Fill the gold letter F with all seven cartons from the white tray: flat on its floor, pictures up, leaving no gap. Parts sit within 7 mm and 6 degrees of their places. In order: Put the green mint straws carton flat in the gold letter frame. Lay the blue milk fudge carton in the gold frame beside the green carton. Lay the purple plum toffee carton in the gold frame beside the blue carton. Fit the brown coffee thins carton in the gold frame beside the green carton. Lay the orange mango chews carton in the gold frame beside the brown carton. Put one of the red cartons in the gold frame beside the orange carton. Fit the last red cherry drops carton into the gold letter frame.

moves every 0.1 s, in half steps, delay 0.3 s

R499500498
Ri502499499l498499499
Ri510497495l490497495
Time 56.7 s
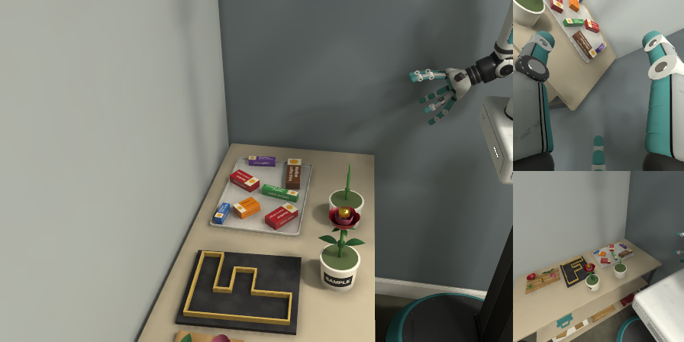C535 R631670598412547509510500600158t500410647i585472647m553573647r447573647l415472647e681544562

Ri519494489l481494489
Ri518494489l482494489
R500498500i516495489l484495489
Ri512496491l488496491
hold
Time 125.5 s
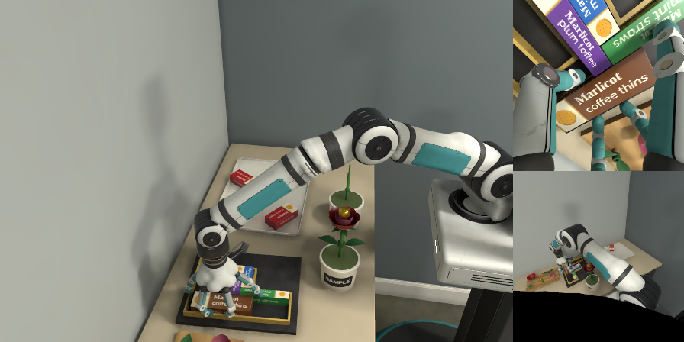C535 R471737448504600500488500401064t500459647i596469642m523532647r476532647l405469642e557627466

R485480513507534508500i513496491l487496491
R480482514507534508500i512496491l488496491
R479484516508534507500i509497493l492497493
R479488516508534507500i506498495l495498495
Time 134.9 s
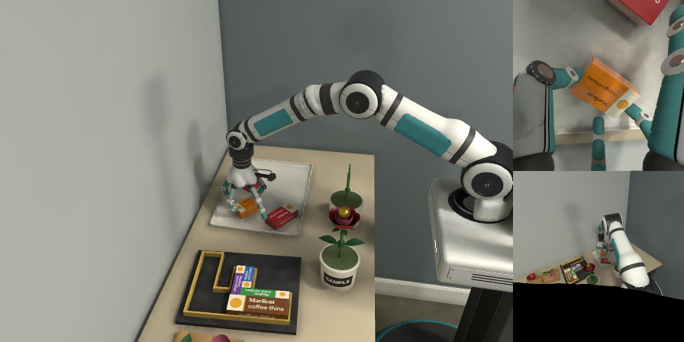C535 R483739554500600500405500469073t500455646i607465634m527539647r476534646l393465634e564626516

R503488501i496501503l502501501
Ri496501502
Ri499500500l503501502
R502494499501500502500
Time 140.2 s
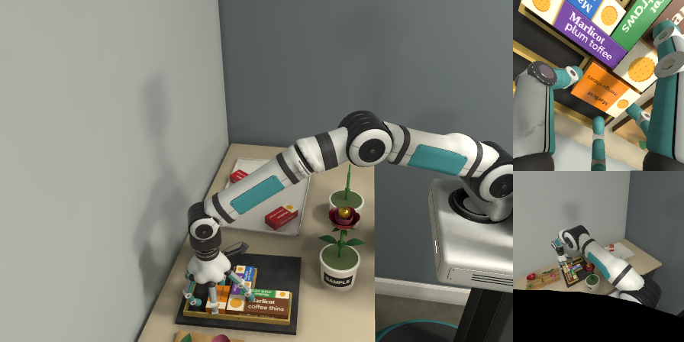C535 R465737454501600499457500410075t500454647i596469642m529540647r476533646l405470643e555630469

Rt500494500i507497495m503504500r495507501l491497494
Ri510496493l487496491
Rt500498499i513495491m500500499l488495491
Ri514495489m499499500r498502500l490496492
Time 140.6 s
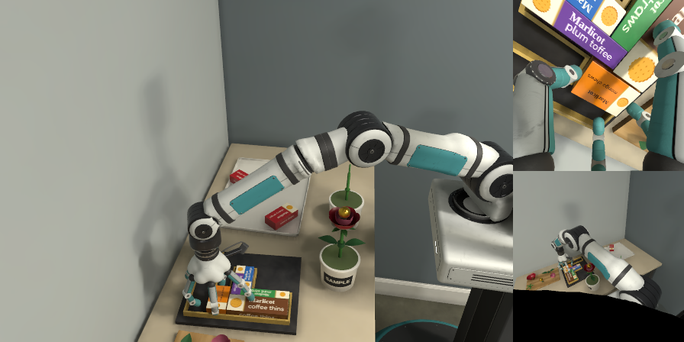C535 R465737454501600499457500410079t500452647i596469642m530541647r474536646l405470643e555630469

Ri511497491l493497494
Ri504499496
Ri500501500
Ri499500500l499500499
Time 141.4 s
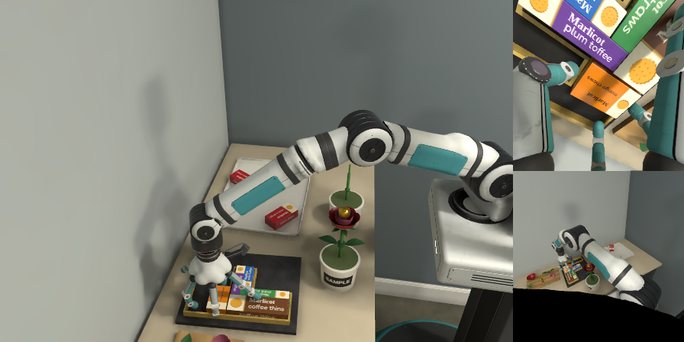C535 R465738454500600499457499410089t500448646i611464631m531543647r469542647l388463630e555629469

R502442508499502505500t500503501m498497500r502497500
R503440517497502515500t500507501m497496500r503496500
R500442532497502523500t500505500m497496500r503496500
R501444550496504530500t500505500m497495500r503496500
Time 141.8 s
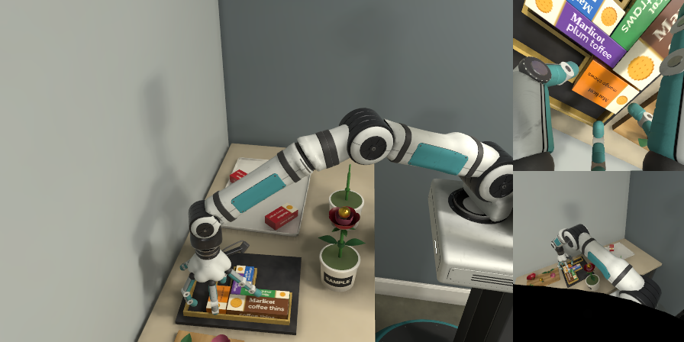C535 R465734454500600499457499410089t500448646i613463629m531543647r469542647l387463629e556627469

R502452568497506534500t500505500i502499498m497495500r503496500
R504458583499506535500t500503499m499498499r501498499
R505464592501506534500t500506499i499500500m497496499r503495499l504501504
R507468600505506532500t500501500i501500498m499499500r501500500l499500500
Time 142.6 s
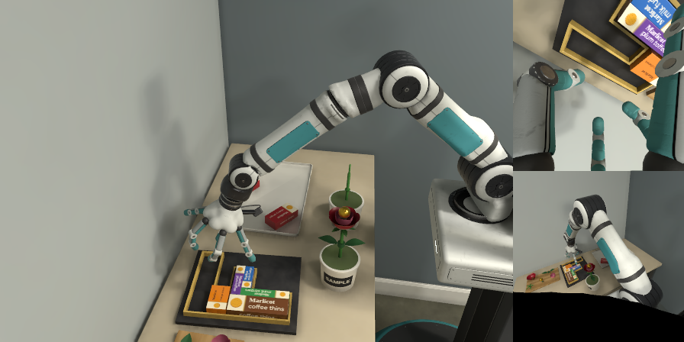C535 R463715477462592498456480413069t500459646i610464632m526535646r475534646l388464630e574600481

R514488608505510501500
R514490608506508499500
R516492608506508499500i502499498l499500499
R518496607506510499500
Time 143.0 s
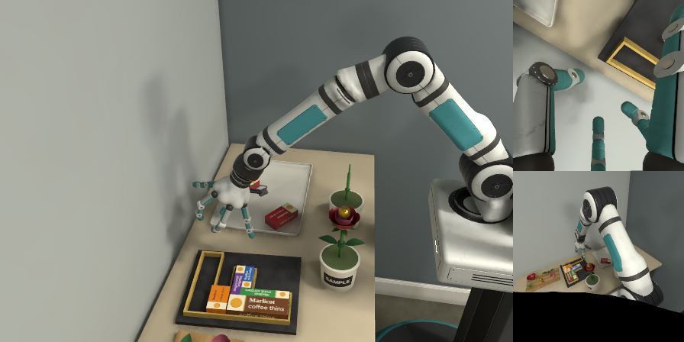C535 R465710503451587505452478415068t500458646i609464633m524534646r475534647l389464631e579596489

R518498607506510499500
R520498606506510499500i504499496l498499498
R520500606504510495500
R522500605501508490500l498499498
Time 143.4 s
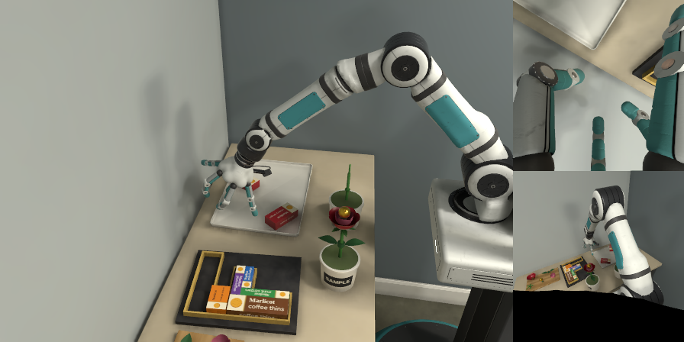C535 R468709527452587512447482417069t500458646i609465633m524534646r475534647l388464630e580597497

R522504605500508484500
R522506605497508479500
R525510603491508473500
R525512599487506470500
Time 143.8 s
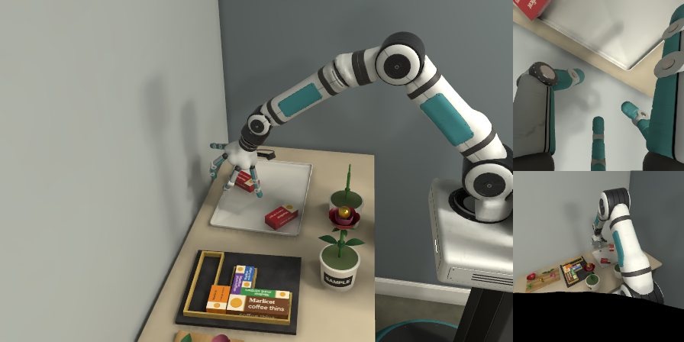C535 R472709550457588517441487420069t500458646i609465633m524534646r475534647l387463629e579600506

R523516588485504470500
R522520575486504471500
R523522563488504475500
R518526547488504479500
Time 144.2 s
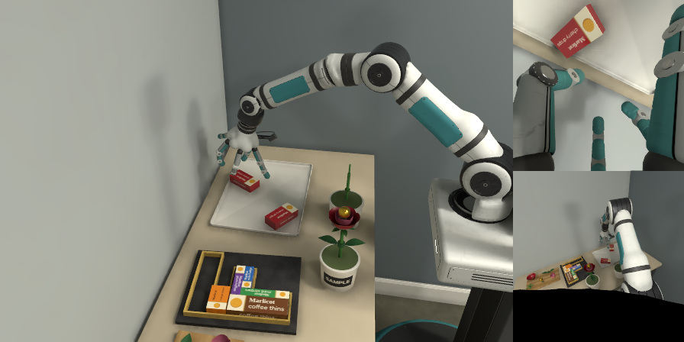C535 R477712572475596513435494424068t500458646i609465633m524534646r475534647l387463629e574611517

R515530530487502482500
R510520513
R504506502498500497500
hold
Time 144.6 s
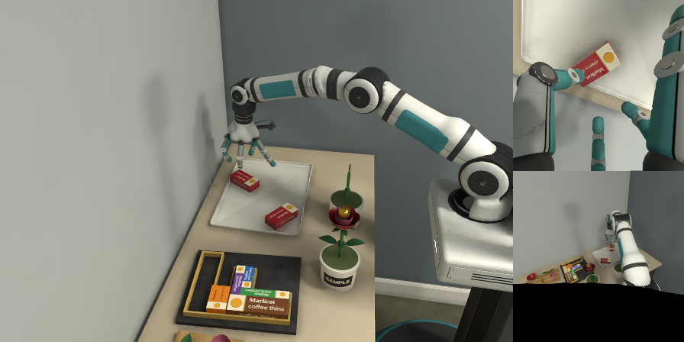C535 R482717586495600503432499427068t500458646i609465633m524534646r475534647l387463629e568632528

hold
R501520497
R502544496
R502558496
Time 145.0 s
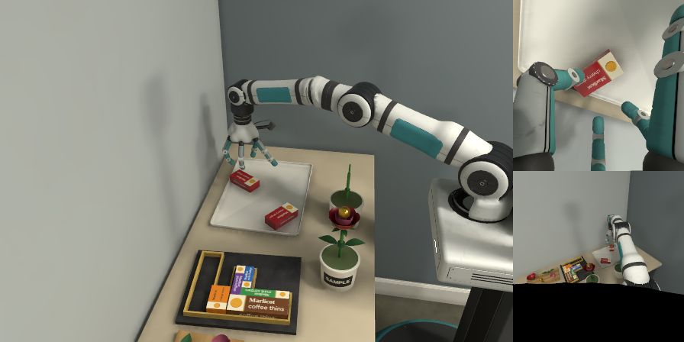C535 R483720588500600499432500427068t500458646i609465633m524534646r475534647l387463629e566641531

R501556497
R501550497
R501540497
R503532498
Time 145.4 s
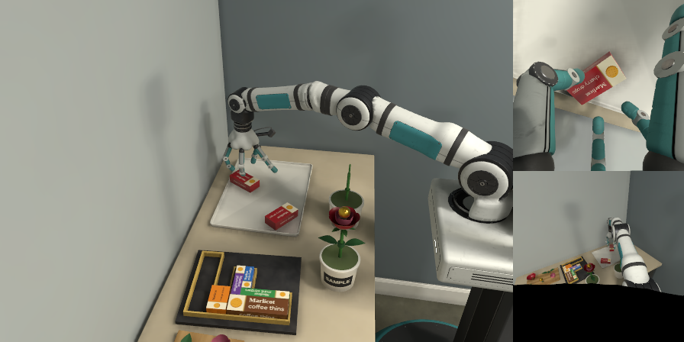C535 R483727588500600500432500427068t500458646i609465633m524534646r475534647l387463629e565644531

R503524498
R503512498
R502502499
hold
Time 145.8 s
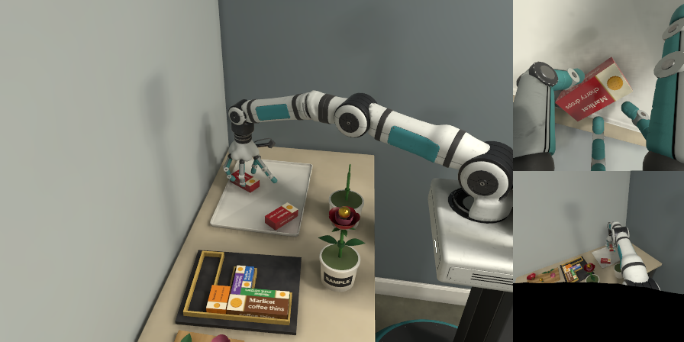C535 R483738588500600500432500427068t500458646i609465633m524534646r475534647l387463629e565650531

Rt500501500m500499500r502498499
Rt500505500m497496500r504495499
Rt500508500m495493500r506492499
Rt500510500m494491500r506492500
Rt500504500m497496500r502497500
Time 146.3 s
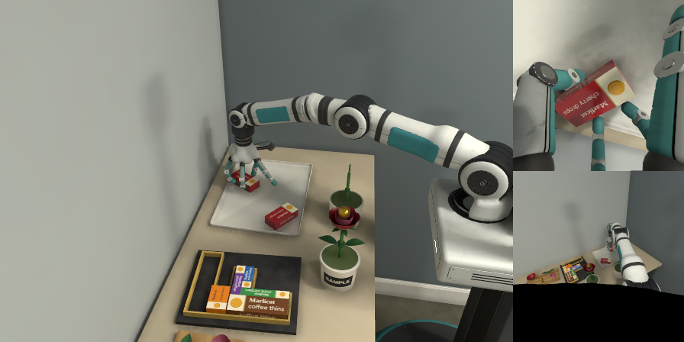C535 R483740588500600500432500427068t500458646i609465633m524534646r475534647l387463629e564651532

Rt500501500m500499500r500499500
Rt500504499i503499497m499498499r502497499l501501501
Rt500505498i499500500m498497498r502496498l504502504
R502496499t500506498i498500502m497496498r503496498l506502505
R502480499i498501502l506502505
R502462499i499500501m498496499l505501504
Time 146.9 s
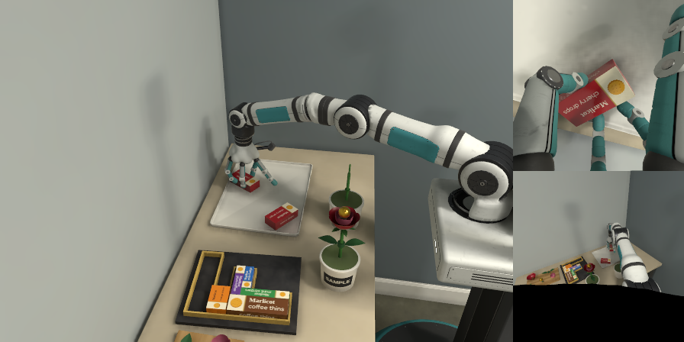C535 R483740588500600500432500427054t500465647i609465633m520529647r480528647l387463629e564651532

R503448498r502496499l506502505
R503450498
R502466499
Ri499501501l500500499
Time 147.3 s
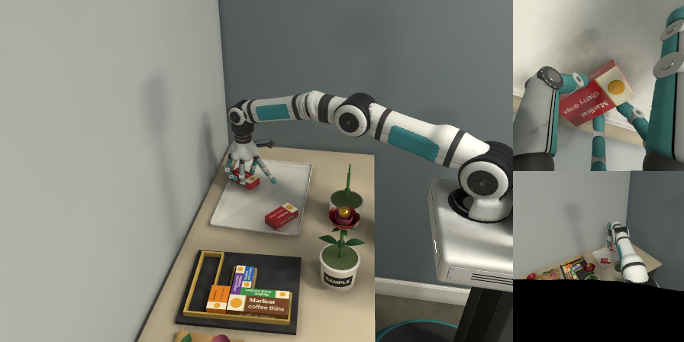C535 R483736588500600500432500427053t500465647i606466635m520528646r480528646l394466635e565648531

hold
Rl499500499
R503496498l504501503
hold
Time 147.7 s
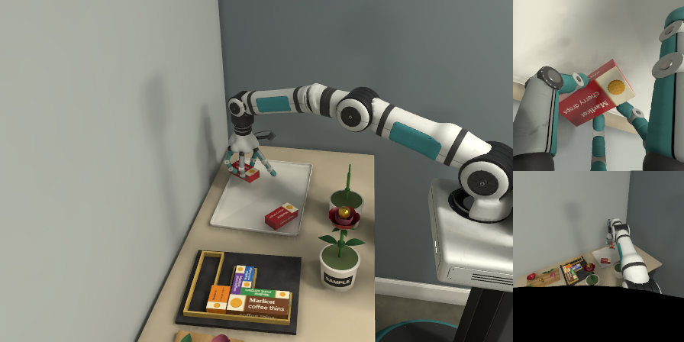C535 R483730588500600500432500427053t500465647i605466636m520528646r480528646l398467639e565645531

R501488497505502504500
R500472496508504509500r501495499l501500501
R495456484510508517500
R490448467514510524500l499500499
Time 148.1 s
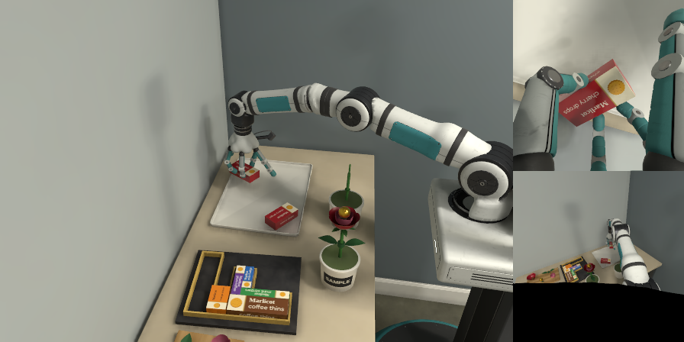C535 R483730588500600500432500427053t500465647i605466637m520528646r480528646l400468640e565644531

R483448450517512529500l497499498
R480454438515512530500
R478464425511514531500m499496499l499500499
R474470416506516534500l498500499
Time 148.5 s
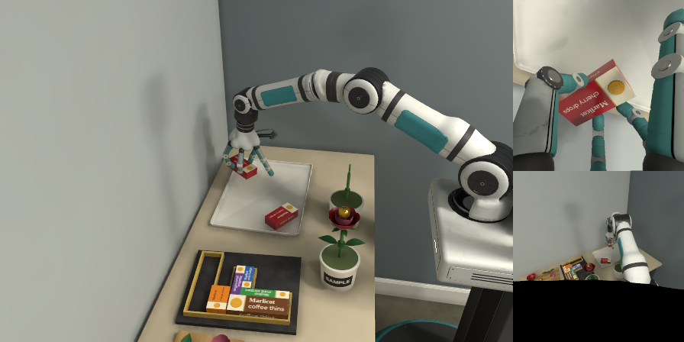C535 R481722584488599508428497430053t500465647i605466637m520528646r480527647l401468640e569626526

R475474408502516531500
R474478402494516526500l501500500
R473482398490518522500l500499500
R473484398486518515500
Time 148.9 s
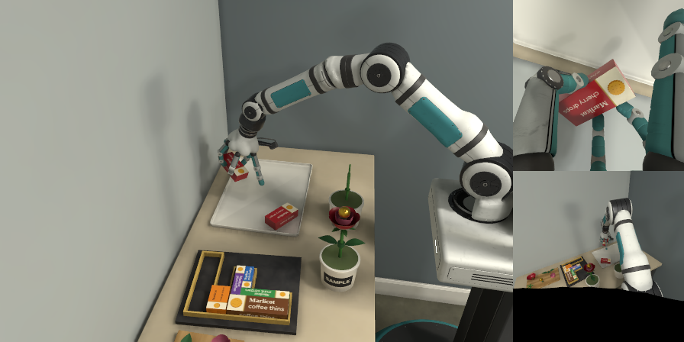C535 R475714569466592519423485438053t500465647i605466637m520528646r480527647l399467639e576608514

R475488397482518508500l501500501
R476492398481518507500l499500499
R476494398481518507500
R478496397480518505500
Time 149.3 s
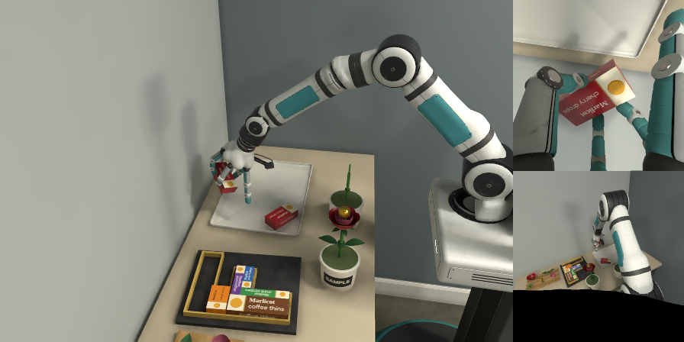C535 R469710547454587519419468450053t500465647i605466637m520528646r480527647l397466638e578601504

R479498396480518505500
R481500395480518505500
R481502395479518500500
R482506397478518494500
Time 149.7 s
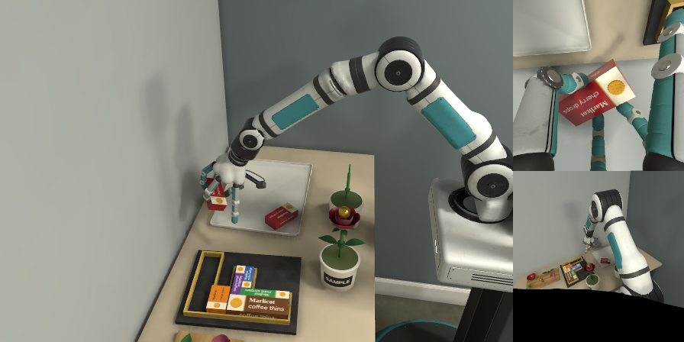C535 R463709524453587513415459467053t500465647i605466637m520528646r480527647l400467640e577599496

R483510399479518484500
R485514402483518478500
R488516408487516473500
R490520415489514469500
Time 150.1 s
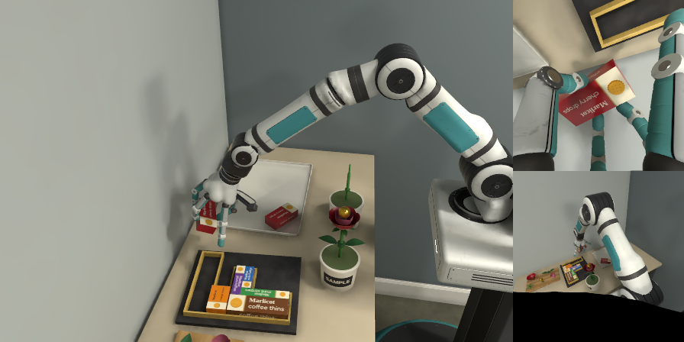C535 R458710501454589507412455487053t500465647i605466637m520528646r480527647l400467640e574601488

R492526426490514467500
R495536436494512466500
R499542450498510469500
R501544469499510475500
